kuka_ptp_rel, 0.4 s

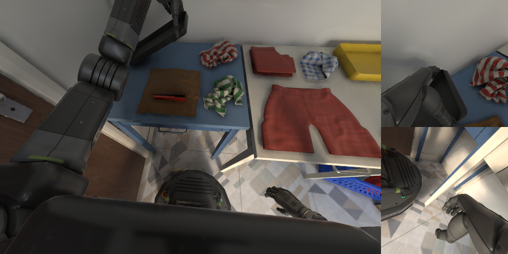R joints -44 87 -37 113 -83 -27 129, 112 -381 522, -7 -5 -100, 82 57 -9, 50, tips 15 14 124, 21 79 125, 4 79 125, -13 79 122, -27 82 110. L joints 87 7 -32 53 32 -82 26, 741 105 928, 0 -18 -98, -100 0 0, 96, tips 16 26 116, 21 -117 117, 5 -115 120, -12 -115 118, -29 -110 98. Torso joints 170. Base. Head 5 55. Camera 152 4 1226, 41 5 -91, 9 -100 -2

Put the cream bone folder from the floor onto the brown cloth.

R: PTP_REL {A1 0.00, A2 0.01, A3 0.00, A4 0.02, A5 0.05, A6 -0.01, A7 -0.05}
L: PTP_REL {A1 -1.62, A2 -2.67, A3 -5.26, A4 -2.10, A5 -5.64, A6 1.61, A7 0.47}
